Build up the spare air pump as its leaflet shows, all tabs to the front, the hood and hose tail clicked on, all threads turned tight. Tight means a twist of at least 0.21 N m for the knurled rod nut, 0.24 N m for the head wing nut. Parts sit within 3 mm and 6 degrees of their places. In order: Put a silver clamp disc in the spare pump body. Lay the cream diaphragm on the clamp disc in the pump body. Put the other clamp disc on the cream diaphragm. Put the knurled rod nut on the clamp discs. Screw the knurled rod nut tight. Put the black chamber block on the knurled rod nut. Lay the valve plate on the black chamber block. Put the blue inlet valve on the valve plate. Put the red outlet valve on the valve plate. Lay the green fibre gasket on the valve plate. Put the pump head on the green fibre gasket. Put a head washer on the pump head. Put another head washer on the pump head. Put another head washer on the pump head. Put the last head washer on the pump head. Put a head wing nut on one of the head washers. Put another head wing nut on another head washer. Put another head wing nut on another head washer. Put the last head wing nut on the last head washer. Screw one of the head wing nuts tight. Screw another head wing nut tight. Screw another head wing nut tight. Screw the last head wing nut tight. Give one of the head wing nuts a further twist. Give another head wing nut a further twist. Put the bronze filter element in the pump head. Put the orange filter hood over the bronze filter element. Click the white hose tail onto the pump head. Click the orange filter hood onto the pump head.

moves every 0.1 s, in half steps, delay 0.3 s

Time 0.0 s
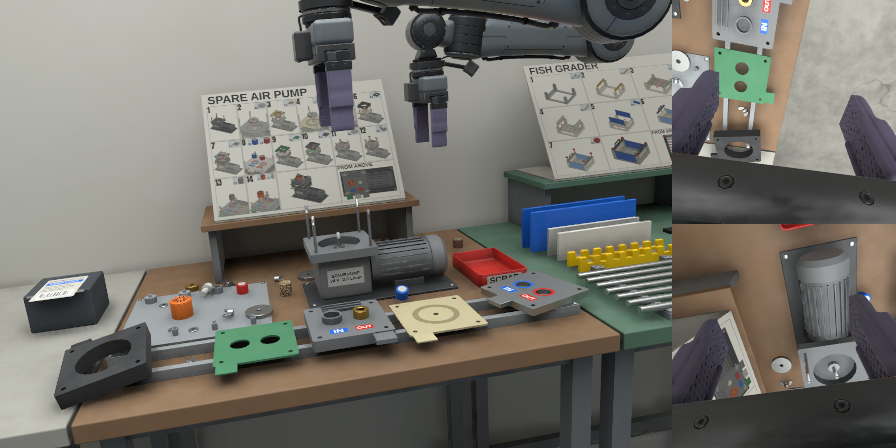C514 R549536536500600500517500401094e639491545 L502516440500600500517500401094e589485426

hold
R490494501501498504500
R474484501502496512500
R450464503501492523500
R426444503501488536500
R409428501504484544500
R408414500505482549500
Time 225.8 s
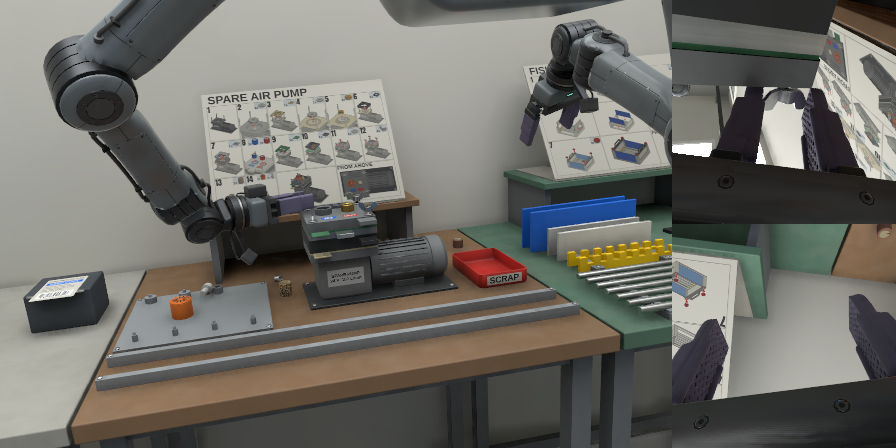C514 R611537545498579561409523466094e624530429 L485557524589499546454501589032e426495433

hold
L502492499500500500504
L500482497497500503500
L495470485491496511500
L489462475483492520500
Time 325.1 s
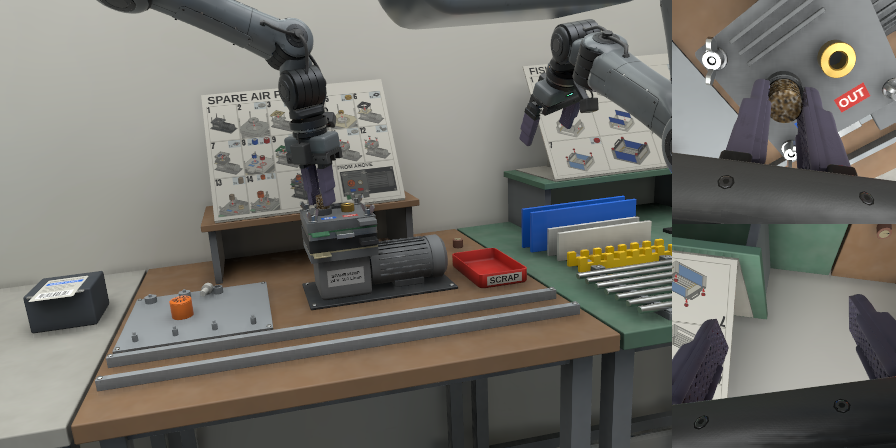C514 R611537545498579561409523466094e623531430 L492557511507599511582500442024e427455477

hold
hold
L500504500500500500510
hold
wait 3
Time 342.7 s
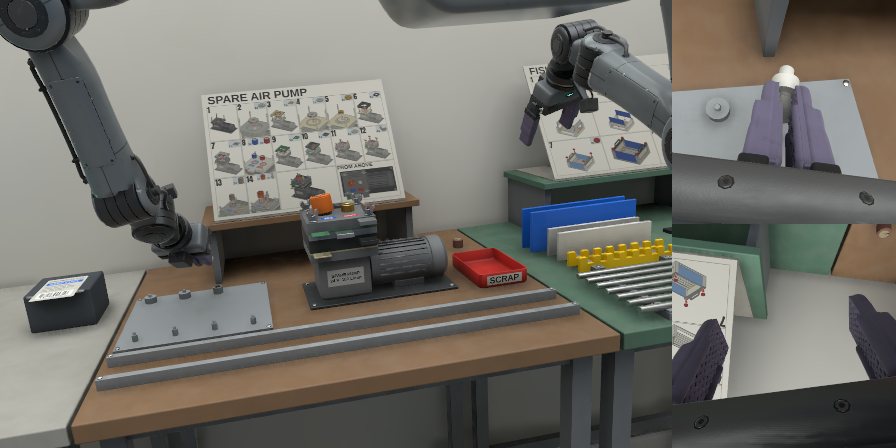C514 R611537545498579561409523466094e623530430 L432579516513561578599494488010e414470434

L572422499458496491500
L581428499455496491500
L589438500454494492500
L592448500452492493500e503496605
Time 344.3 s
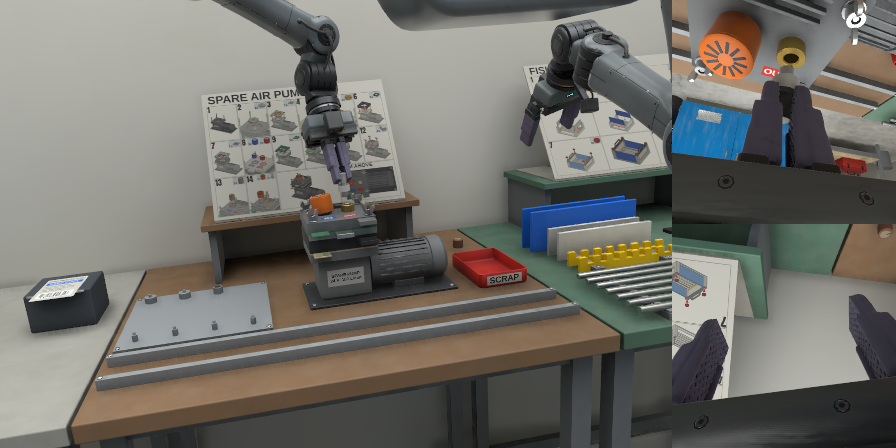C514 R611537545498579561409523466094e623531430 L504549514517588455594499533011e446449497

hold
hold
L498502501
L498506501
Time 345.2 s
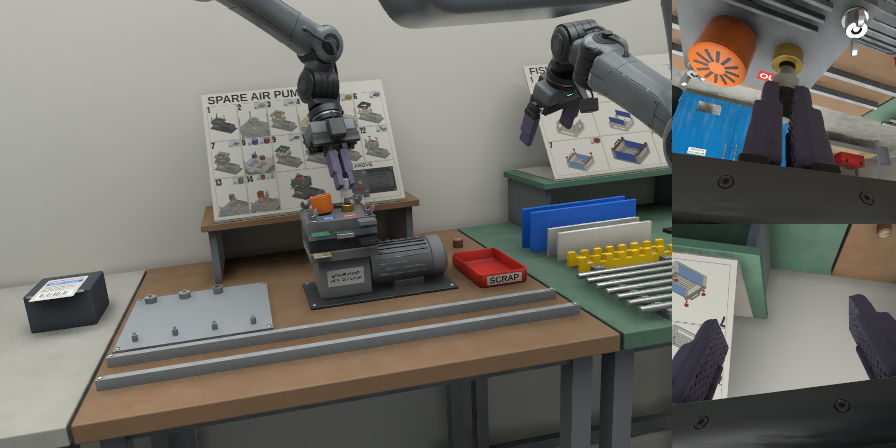C514 R611537545498579561409523466094e623530430 L504551513517587453594500534011e450450499

L500508500
L500504500
hold
hold
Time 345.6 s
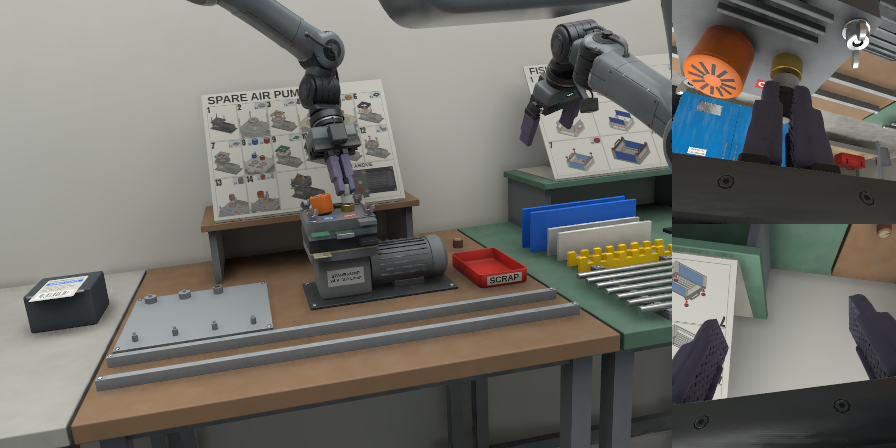C514 R611537545498579561409523466094e623530430 L504553513517587453594500534010e451451500

L500506500
L500510500503500500500
L500516497
L500524497504500502500
L500528497505500503500
L502530496507500502500
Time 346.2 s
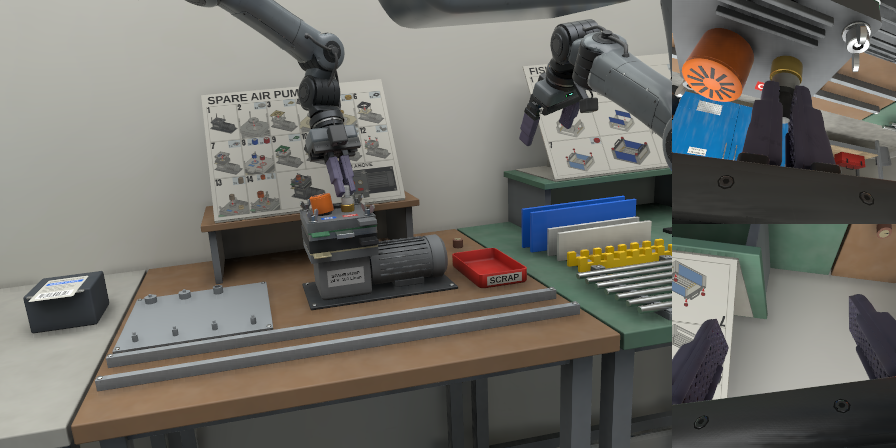C514 R611537545498579561409523466094e623530430 L504554513517586453594500534011e451452500

L502530496
hold
hold
L502524496
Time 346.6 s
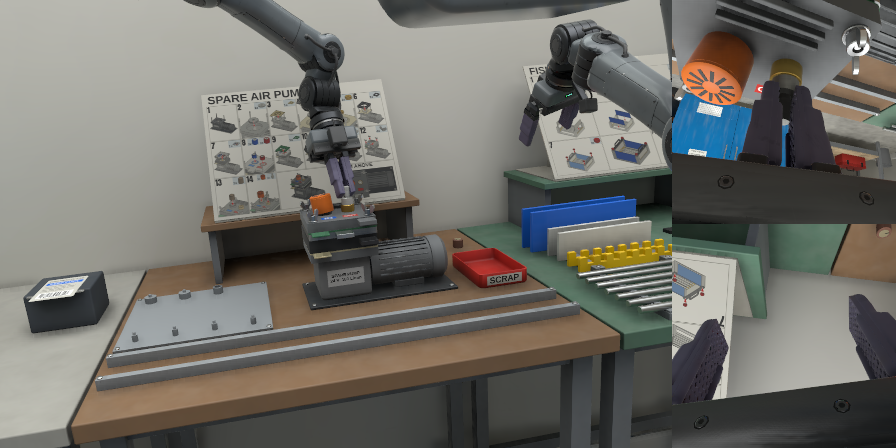C514 R610537545498579561409523466094e623530430 L504554514517587453594500534011e451452500

L500520497504500502500
L502512499503500500500
L500506500
L500500500500500500500
L498498501
L500496503
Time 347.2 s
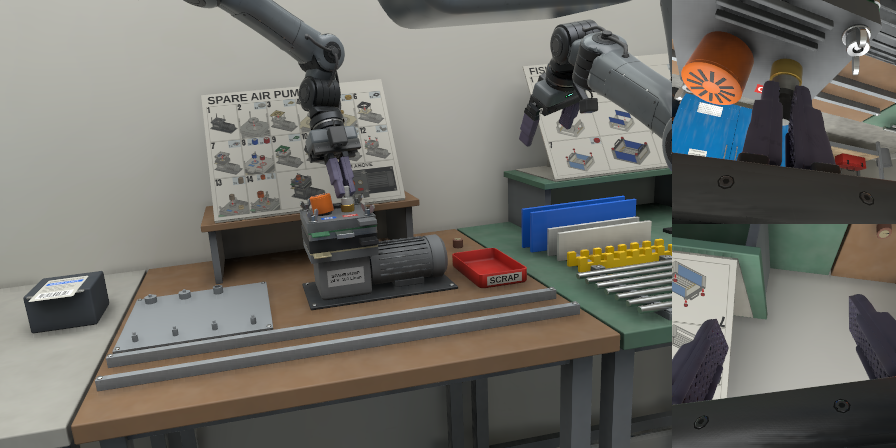C514 R611537545498579561409523466094e623530430 L504555514517587453594500534011e451452500

hold
hold
L498496501500500500512
hold
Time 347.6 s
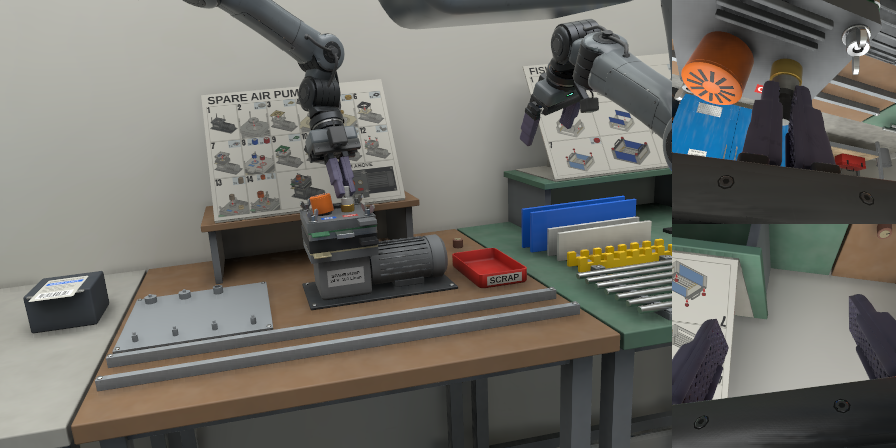C514 R611537545498579561409523466094e623530430 L504554514517587453594500534011e451452500

hold
hold
L500500500
hold
hold
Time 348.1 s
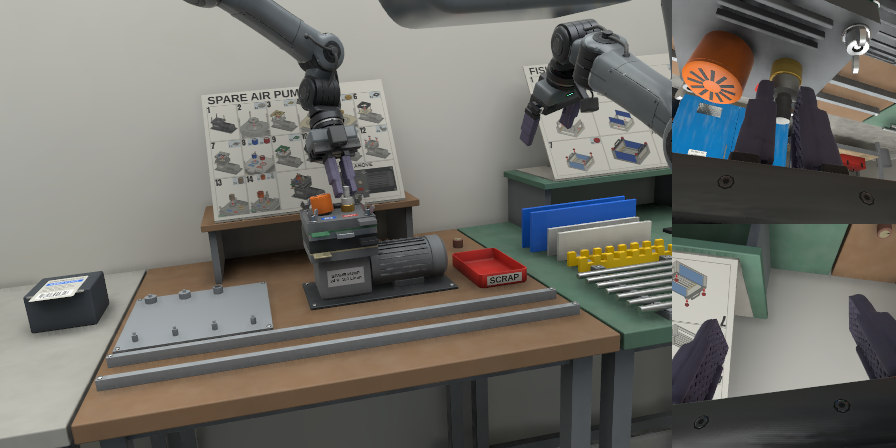C514 R611537545498579561409523466094e623530430 L504554514517587454594500534023e451452500

hold
L500494500
L500482497
L502462493
L503444485
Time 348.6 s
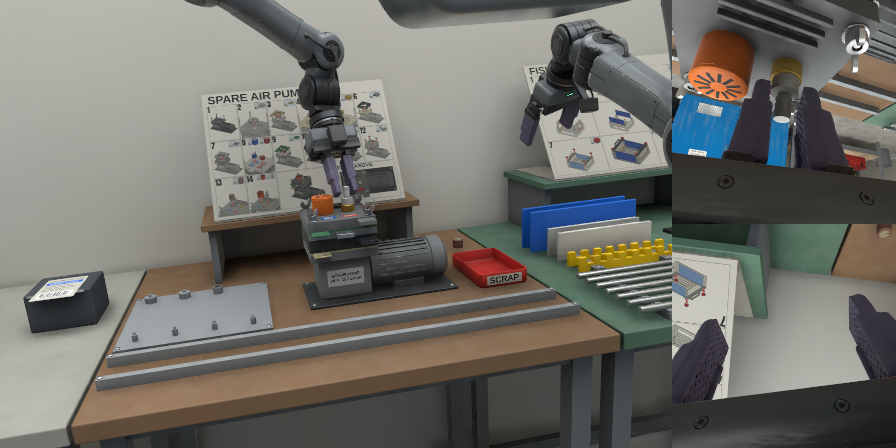C514 R611537545498579561409523466094e623530430 L504554514517587453594500534023e451452500

L504430471
L506424455e468448475
L510434447e471442475
L510450444e474460475
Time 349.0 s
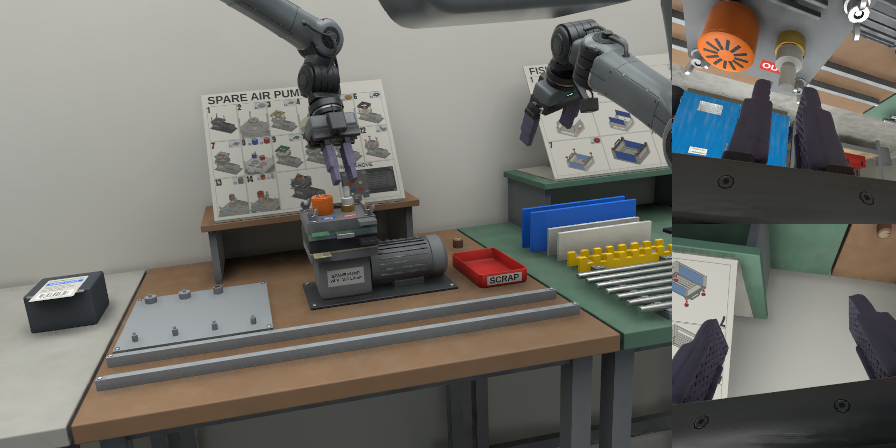C514 R611537545498579561409523466094e623530430 L504546512517587454594500534023e448447498

L508470451
L505486466
L503496485
hold
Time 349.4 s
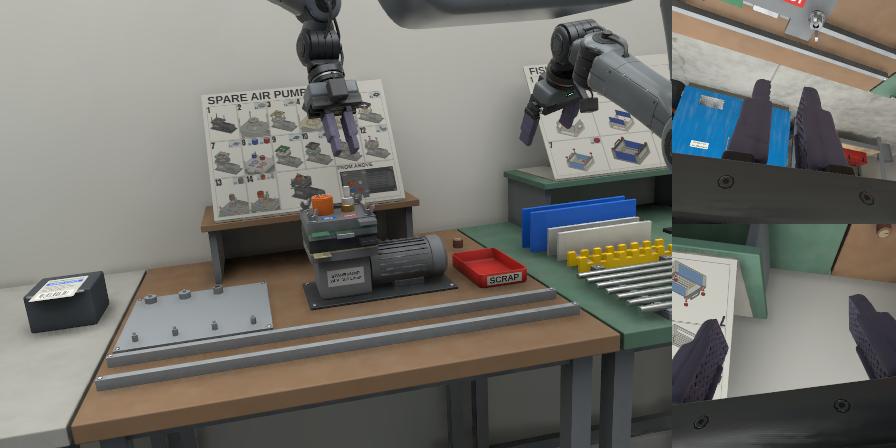C514 R611537545498579561409523466094e623531430 L506532501517587454594500534023e441437492

hold
hold
hold
L500500500500500500540
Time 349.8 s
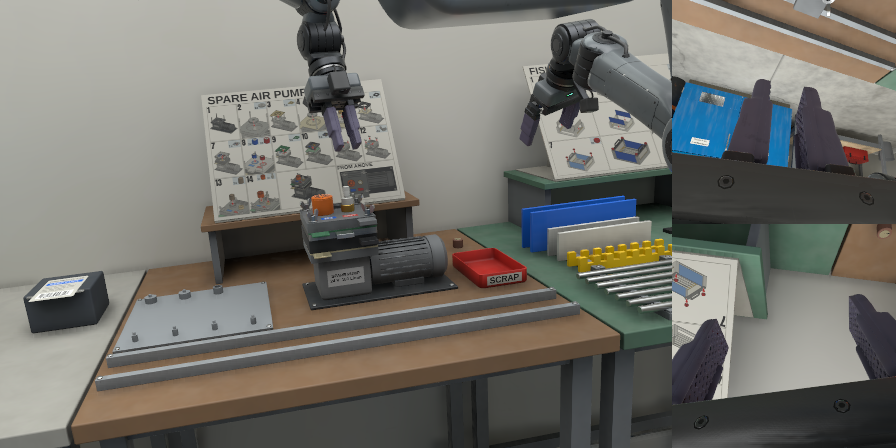C514 R611537545498579561409523466094e623531430 L507530496517587453594500534023e439437491

L500500500500500500540
L500500500500500500540
L500500500500500500540
L500500500500500500540
L500500500500500500540
L500500500500500500540
hold
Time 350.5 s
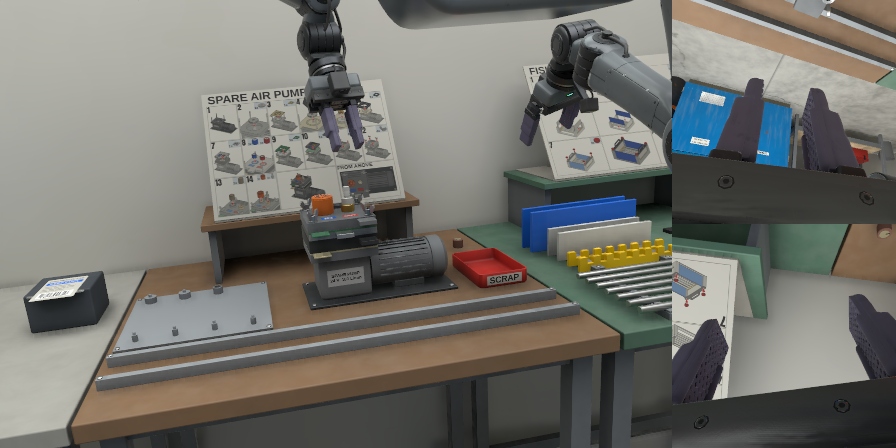C514 R611537545498579561409523466094e623531430 L507530497517587453594500534040e439437491

hold
hold
hold
hold
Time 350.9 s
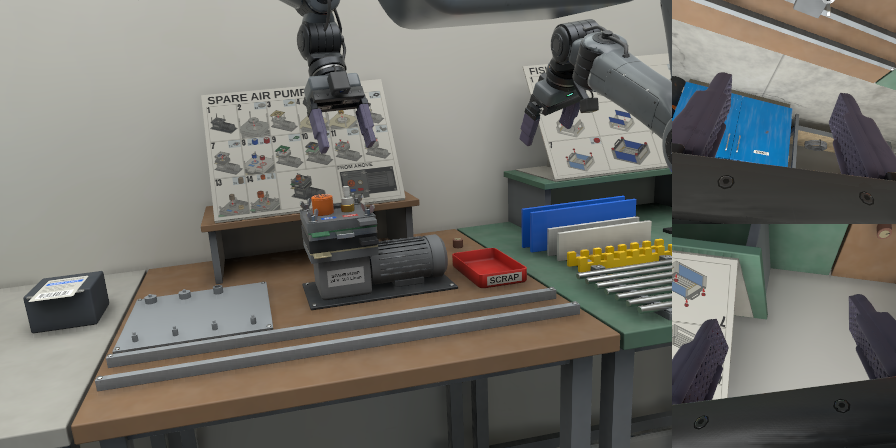C514 R611537545498579561409523466094e623531430 L507530496517587453594500534077e439437491

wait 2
L494502508505490506463
L484506519515480514500
L469516532525466523500
L457532542534452531500
L452552549540446532500
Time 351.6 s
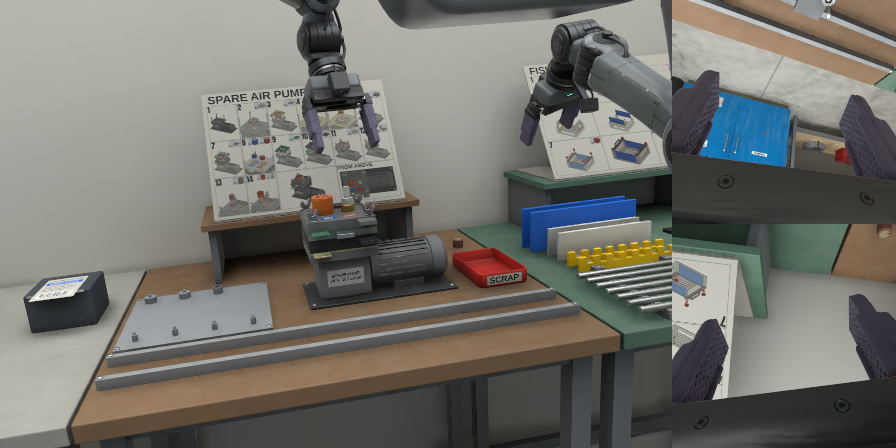C514 R611537545498579561409523466094e623531430 L506530497516588455593501537094e439437490

L455564546541448526500e489520491
L466558534531460518500
L477542522522474510500
L488524510512486505500
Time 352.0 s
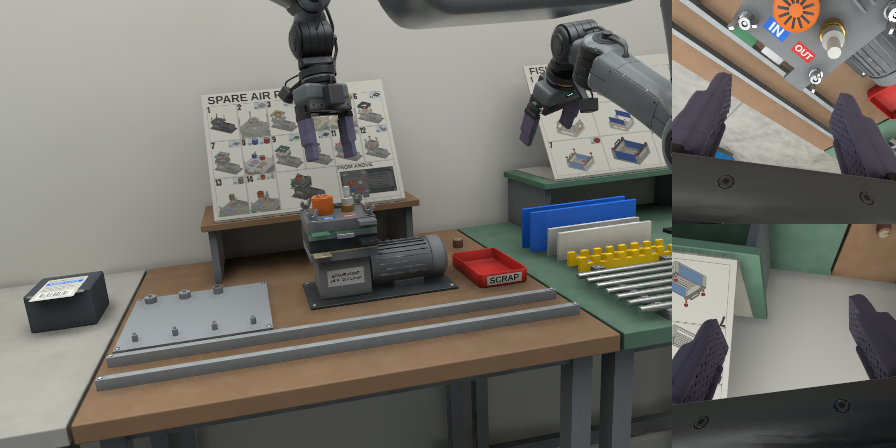C514 R611537545498579561409523466094e623531430 L498537506507598482575507566070e434438486

hold
hold
L500500500
L500504500
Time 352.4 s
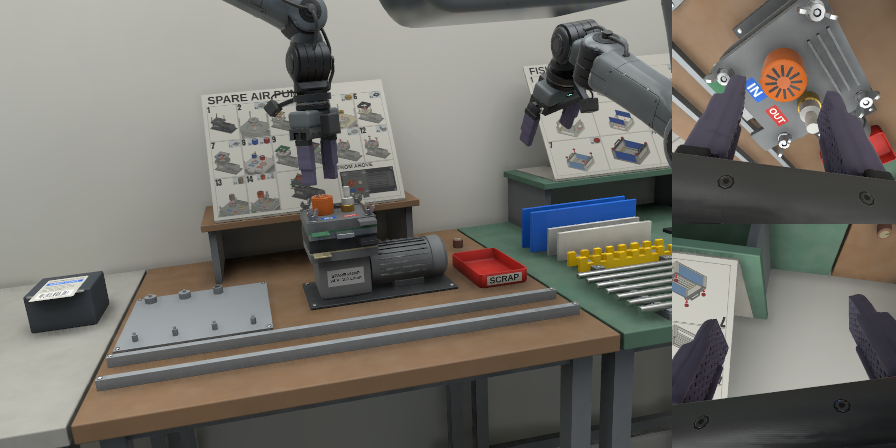C514 R611537545498579561409523466094e623530430 L492547511500600500558500582057e433442485

L500516500
L500532500
L502544499
L502546499
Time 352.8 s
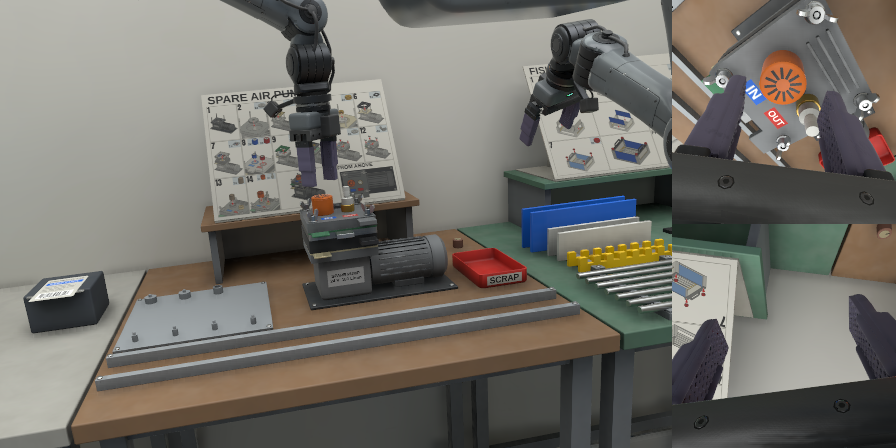C514 R611537545498579561409523466094e623530430 L492547511500600500558500582057e433442485

L500534500
L500520500500502500500
hold
hold
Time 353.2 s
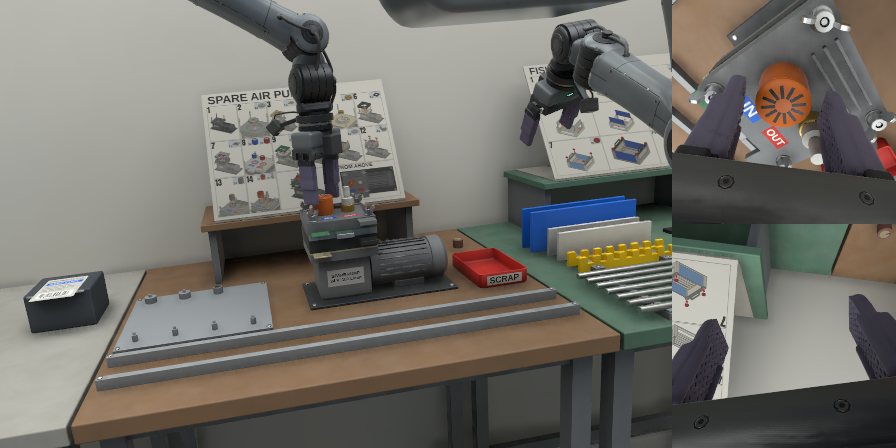C514 R611537545498579561409523466094e623530430 L492557511500600500558500582057e434448487

L500500500
hold
L500500500500500500460
L500500500500500500460
L500500500500500500460
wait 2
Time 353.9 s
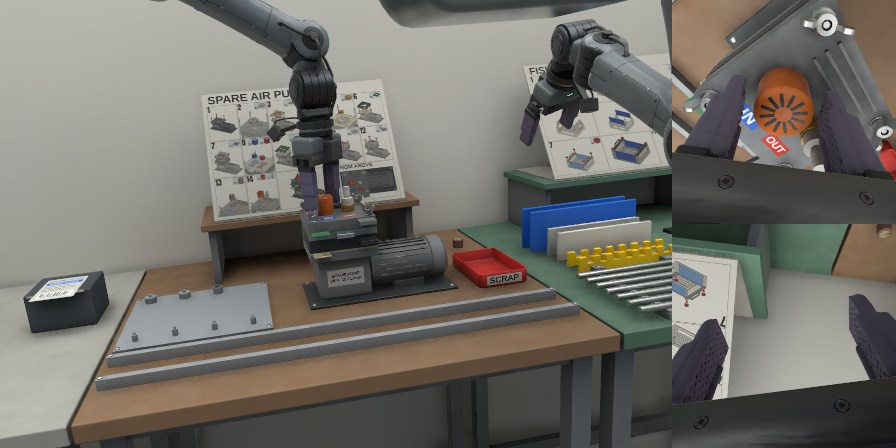C514 R611537545498579561409523466094e623530430 L492558511500600500558500581057e435450487

L500500500500500500460
L500500500500500500490
L500500500500500500490
L500500500500500500490
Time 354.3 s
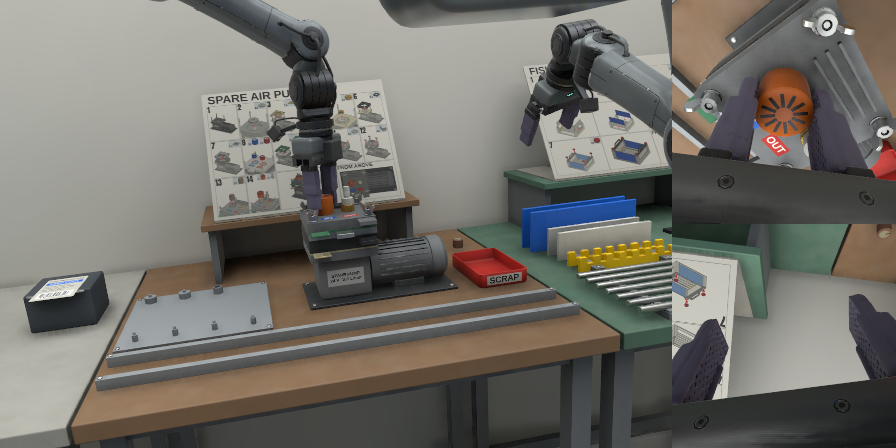C514 R611537545498579561409523466094e623530430 L492558511500600500558500581040e435450487

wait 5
L500504500
L500510500
L500518500
L500526500
L500530500
L500534500
L500532500
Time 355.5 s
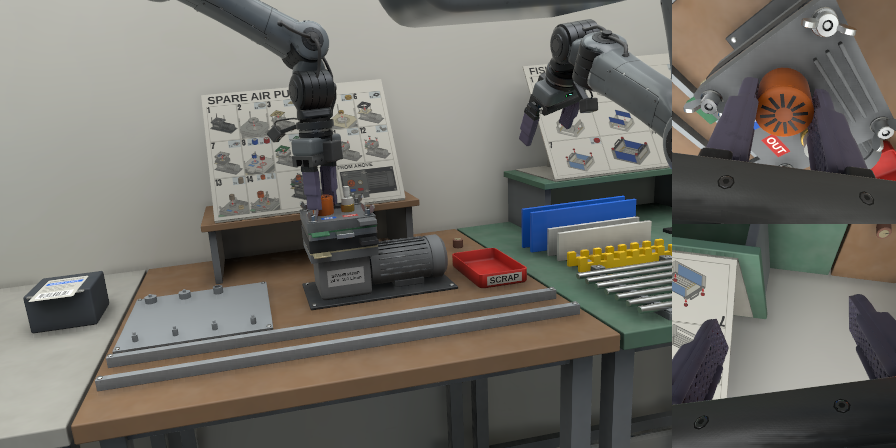C514 R610537545498579561409523466094e623530429 L492559511500600500558500581040e435450487

L501524502498500501500
hold
hold
L500514500
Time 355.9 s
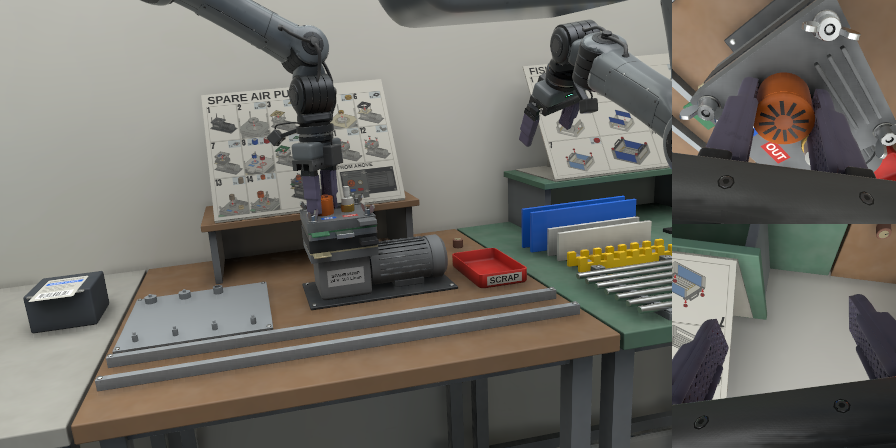C514 R610537545498579561409523466094e623530429 L492561511500600500559500581040e435451487

L500510500
L500504500500502500500
L500498500
hold
hold
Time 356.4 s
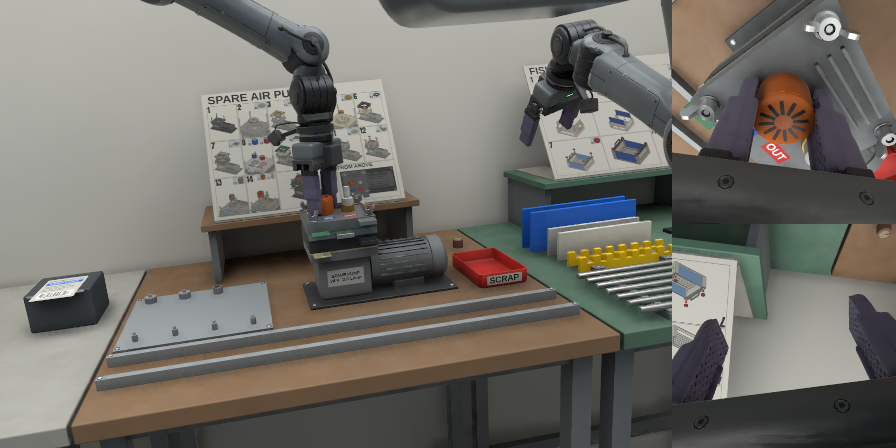C514 R611537545498579561409523466094e623530430 L492561511500600500559500581040e435451488

hold
hold
L498496501
Le503490503
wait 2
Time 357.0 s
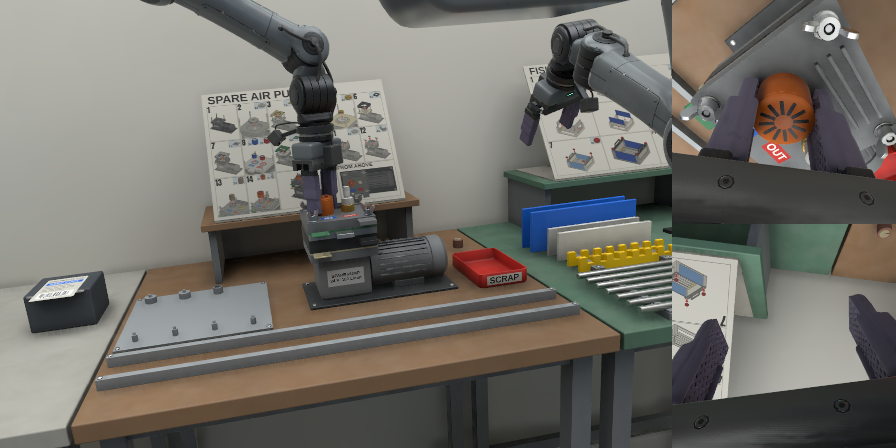C514 R611537545498579561409523466094e623530430 L492561511500600500559500581040e435451487

hold
L498496501498500501510
hold
hold
hold
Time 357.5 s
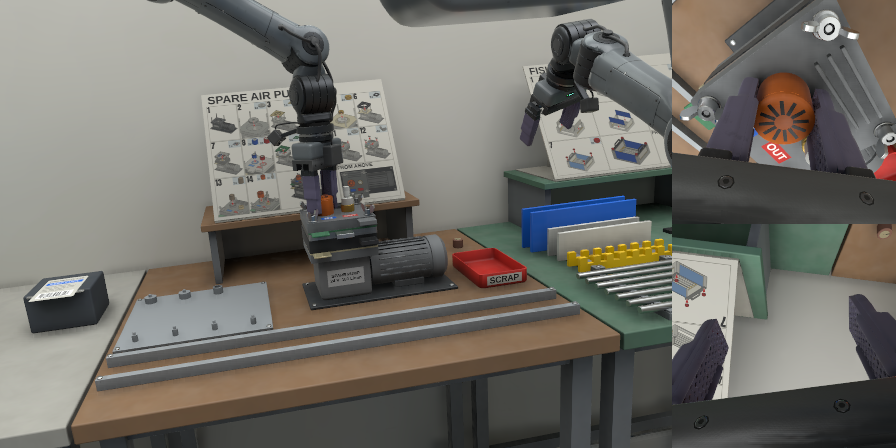C514 R611537545498579561409523466094e623530429 L492561511500600500559500581040e436450488

hold
hold
hold
hold
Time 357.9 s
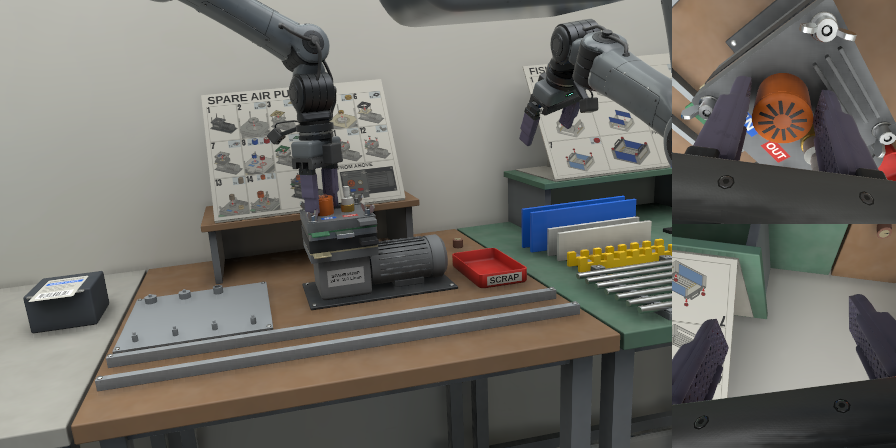C514 R611537545498579561409523466094e623530429 L492560511499600499559501581050e436450488

hold
hold
L500502500
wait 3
L500492500
L502482499
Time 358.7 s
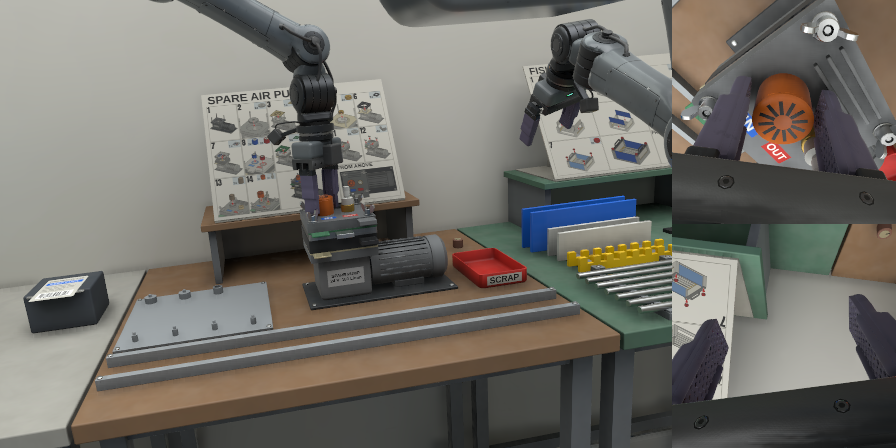C514 R611537545498579561409523466094e623530429 L492560511499600499559501581050e436450488

L500464500
L499446498
L499432498
L499426496
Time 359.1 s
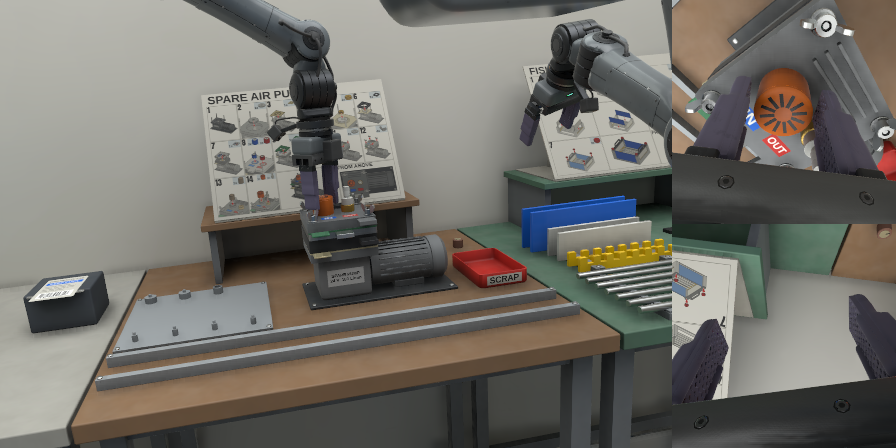C514 R611537545498579561409523466094e623530429 L492557511499600499559501581050e436449488

L500430482
L501434467e486458478
L499442453
L499450446
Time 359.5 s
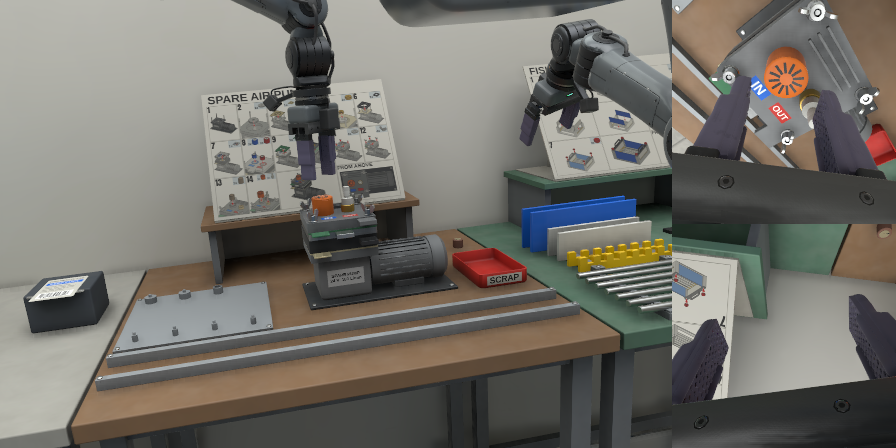C514 R611537545498579561409523466094e623530429 L492544511499600499559501581050e433441485

L499464456
L499478472
L500490484
hold
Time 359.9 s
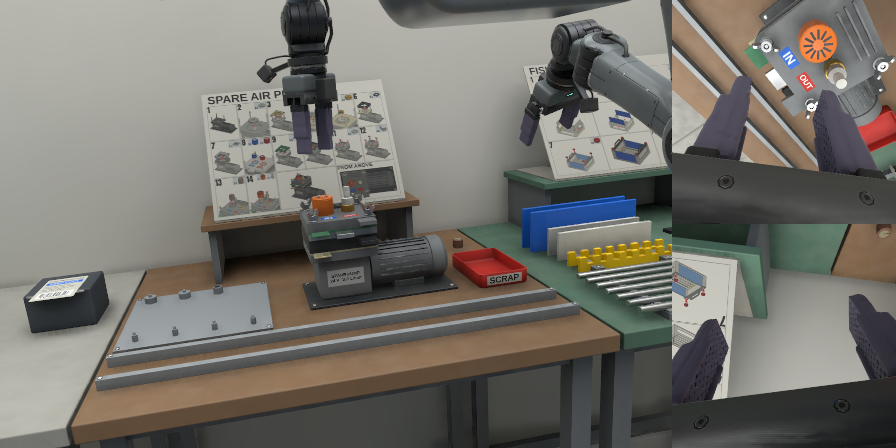C514 R611537545498579561409523466094e623530430 L492530500499600499559501581050e429434479

hold
L501500502
hold
hold
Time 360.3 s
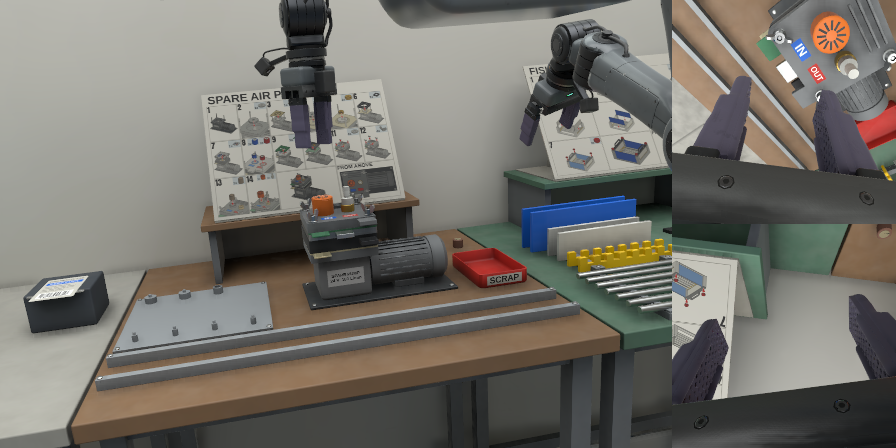C514 R611537545498579561409523466094e623530430 L492528497499600499559501581050e428432476

hold
hold
hold
hold
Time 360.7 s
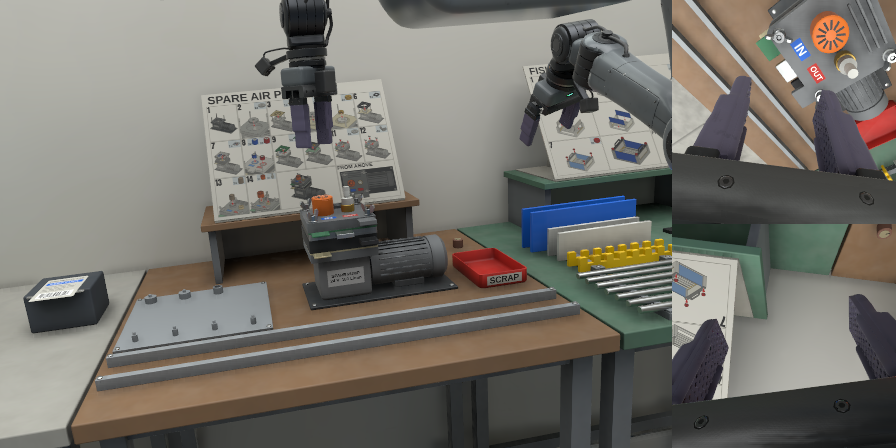C514 R611537545498579561409523466094e623530430 L492528497499600499559501581050e428432477

hold
hold
hold
hold
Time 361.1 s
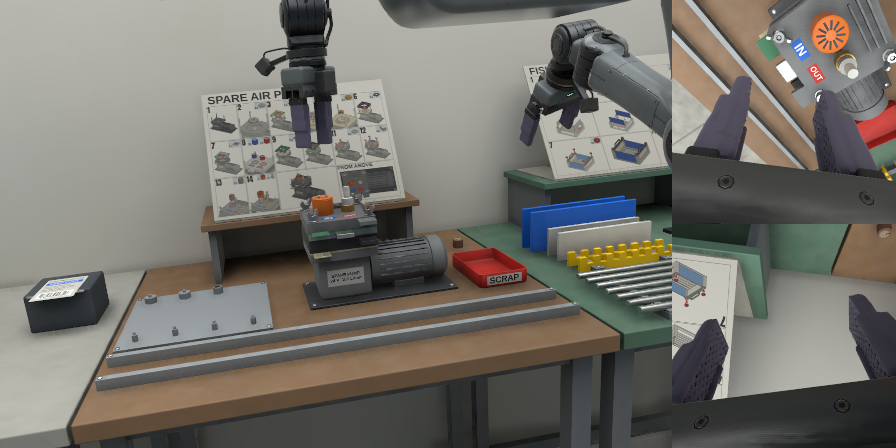C514 R611537545498579561409523466094e623530430 L492528497499600499559501581050e428432477

done
